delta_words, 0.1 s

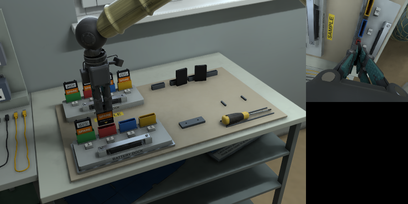R -181 514 803, 0 100 0, 36 0 -93, 8. Base. Camera 667, -3 54 84, 100 5 0

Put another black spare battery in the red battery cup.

R down 5 ccw 1 close 8 B500500500
